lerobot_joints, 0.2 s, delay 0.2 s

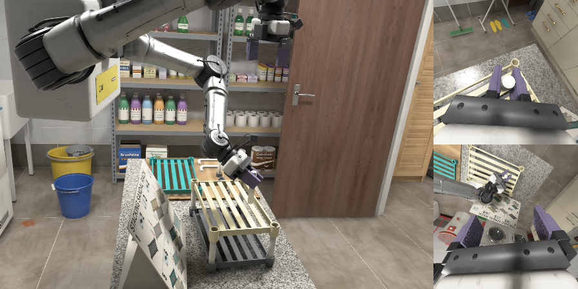R joints 119 3 -104 78 -59 84 26, 511 76 1436, 1 2 -100, 69 -72 -1, 94. L joints 73 31 -121 108 -9 -56 -73, 519 80 1058, 78 -32 -54, -38 -92 0, 18. Torso joints 745. Base. Camera 364 -1010 1567, 2 94 -34, 100 0 7
{"right_j1.pos": 119.0, "right_j2.pos": 3.1, "right_j3.pos": -103.9, "right_j4.pos": 77.8, "right_j5.pos": -59.0, "right_j6.pos": 84.1, "right_j7.pos": 25.9, "right_grip.pos": 100, "left_j1.pos": 73.2, "left_j2.pos": 31.4, "left_j3.pos": -120.6, "left_j4.pos": 108.3, "left_j5.pos": -8.7, "left_j6.pos": -55.8, "left_j7.pos": -72.7, "left_grip.pos": 19, "t1.pos": 744.9, "forward.pos": 0.0, "left.pos": 0.0, "turn_left.pos": 0.0}

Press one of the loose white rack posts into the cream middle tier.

{"right_j1.pos": 119.0, "right_j2.pos": 3.1, "right_j3.pos": -103.9, "right_j4.pos": 77.8, "right_j5.pos": -59.0, "right_j6.pos": 84.1, "right_j7.pos": 25.9, "right_grip.pos": 100, "left_j1.pos": 73.6, "left_j2.pos": 21.3, "left_j3.pos": -118.0, "left_j4.pos": 94.9, "left_j5.pos": -2.0, "left_j6.pos": -50.9, "left_j7.pos": -74.3, "left_grip.pos": 0, "t1.pos": 744.9, "forward.pos": -0.1, "left.pos": 0.1, "turn_left.pos": 0.0}
